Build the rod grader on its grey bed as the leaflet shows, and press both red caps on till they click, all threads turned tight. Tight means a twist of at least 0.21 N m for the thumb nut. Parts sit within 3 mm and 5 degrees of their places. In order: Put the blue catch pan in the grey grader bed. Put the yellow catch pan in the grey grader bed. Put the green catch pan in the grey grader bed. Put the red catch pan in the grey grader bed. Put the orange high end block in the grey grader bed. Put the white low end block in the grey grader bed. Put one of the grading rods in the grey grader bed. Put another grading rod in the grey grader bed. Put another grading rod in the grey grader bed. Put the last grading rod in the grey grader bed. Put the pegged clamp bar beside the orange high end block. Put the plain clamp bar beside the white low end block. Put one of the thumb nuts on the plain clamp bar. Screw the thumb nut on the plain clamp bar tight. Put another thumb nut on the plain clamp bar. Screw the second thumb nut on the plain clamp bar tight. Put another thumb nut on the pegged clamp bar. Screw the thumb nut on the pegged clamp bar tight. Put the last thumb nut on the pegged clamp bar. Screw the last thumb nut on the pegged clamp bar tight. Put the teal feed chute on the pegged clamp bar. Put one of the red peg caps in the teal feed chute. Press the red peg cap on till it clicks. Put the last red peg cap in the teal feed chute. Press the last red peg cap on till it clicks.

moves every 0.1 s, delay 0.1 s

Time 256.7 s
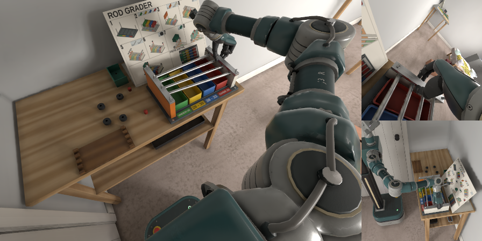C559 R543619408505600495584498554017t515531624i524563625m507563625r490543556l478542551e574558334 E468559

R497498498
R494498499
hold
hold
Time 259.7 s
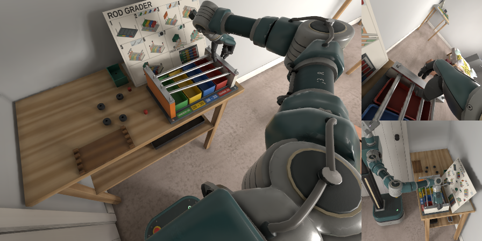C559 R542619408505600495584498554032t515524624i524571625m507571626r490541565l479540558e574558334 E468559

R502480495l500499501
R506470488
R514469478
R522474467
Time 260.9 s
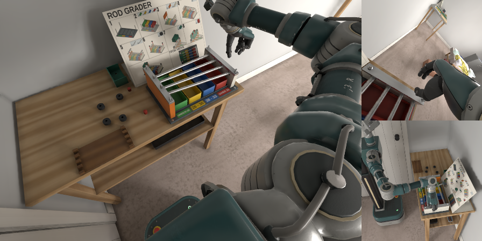C559 R551610404505600495584499554032t515524624i524571625m507571626r490540566l479539559e582556329 E468559

R471514513
R484513506
R494509501
R499504499
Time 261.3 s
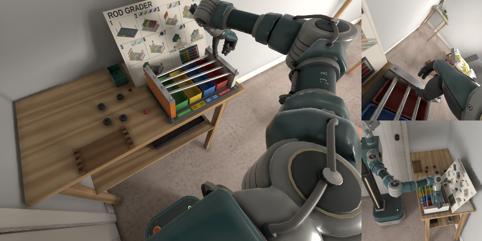C559 R543615408505600495584498554032t515524624i524571625m507571626r490540566l479539559e575558334 E468559

hold
hold
hold
R499496498e498494500
R499490498e499487501
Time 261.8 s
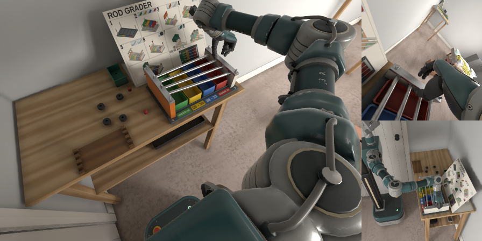C559 R543616408505600495584498554032t515524624i524571625m507571626r490540566l479539559e574558334 E468559

R499483498e499485500
R500476499e500483500
R500476499e499480500
R500478498e499480500
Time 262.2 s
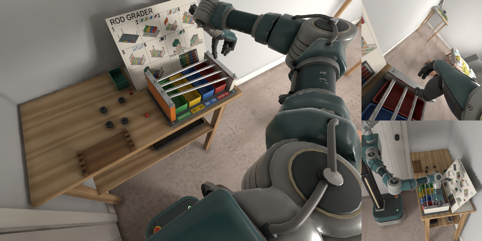C559 R542615408505600495584498554032t515524624i524571625m507571626r490540566l479539559e574559334 E468559

R500479498e499479500
R500482499e498479500
R500490499e498488501
Re499495501
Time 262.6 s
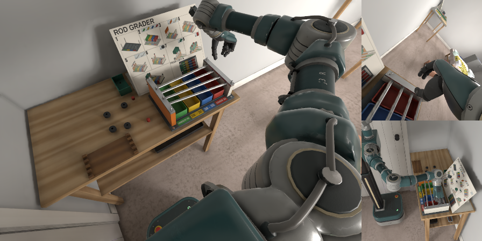C559 R543618408505600495584498554032t515524624i524571625m507571626r490540566l479539559e574559334 E468559

hold
hold
R499497498e499501500
hold
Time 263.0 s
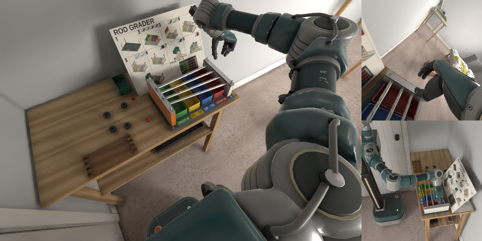C559 R542617408505600495584498554032t515524624i524571625m507571626r490540566l479539559e574558334 E468559

hold
R499498498500498500500t500498500i500501500m500501499
R497496496500495500500t500494500i500505500m500505499
R490494491501492501500
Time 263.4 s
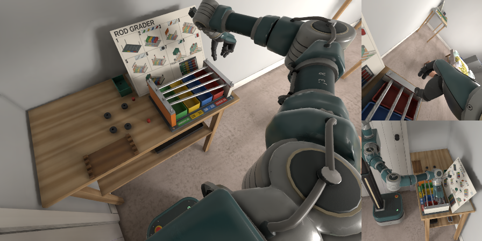C559 R542617408505600495582498557035t515522624i524572626m507572625r490540566l479539559e575558333 E468559

R482495484502490502500
R471498476501489502500
R463501471501488501500
R459503469501489501500
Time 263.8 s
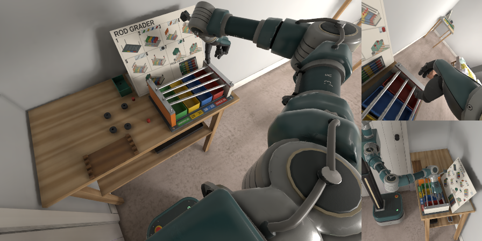C559 R530616399504600498572499570042t515518624i524576626m507576625r490540566l479539559e577558332 E468559

R458504468501490501500
R457504467500491501500
R458504467500492501500
R458503467500493502500
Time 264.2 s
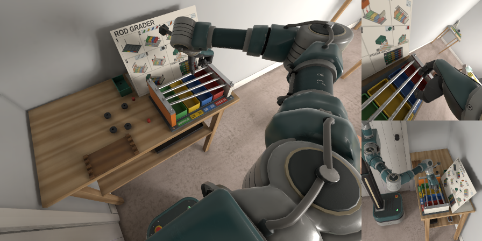C559 R514618387503600500562498578043t515518624i524576626m507576625r490540566l479539559e574560334 E468559

R458503467500494501500e477502511
R458503467500495501500e473500512
R458502468500495501500e472504511
R458503468500496501500e467506511
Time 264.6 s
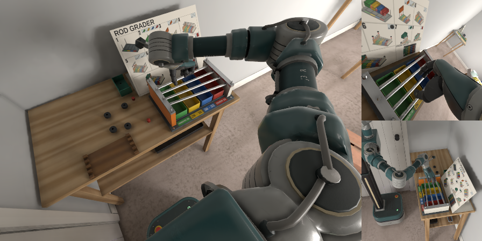C559 R496619374501600501555499583043t515518624i524576626m507576625r490540566l479539559e565560339 E468559

R458505468500497500500e463507510
R457507469500497500500e459497510
R457510470499497501500e457488509
R458514472500497501500e453490506
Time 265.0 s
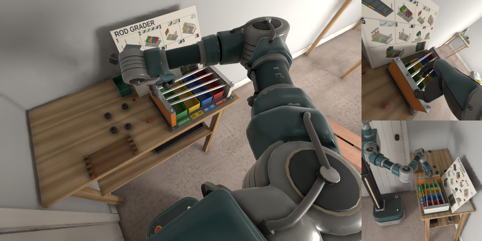C559 R475622359500600500551500586043t515518624i524576626m507576625r490540566l479539559e543559344 E468559

R459517474500498500500e453494503
R459521476500498500500
R459525477
R460528479500499501500
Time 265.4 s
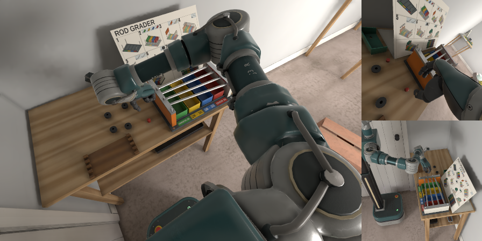C559 R457632349500600501548499588043t515518624i524576626m507576625r490540566l479539559e522562344 E468559

R462529480500498501500
R466529482
R472527485
R482521491
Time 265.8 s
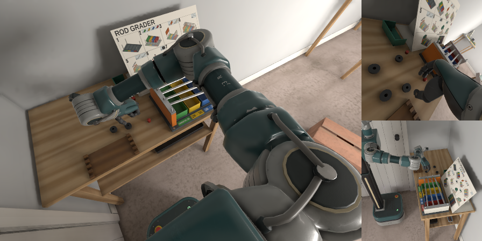C559 R443645341500600500547500588043t515518624i524576626m507576625r490540566l479539559e507570340 E468559

R492514496
R498507498
hold
hold
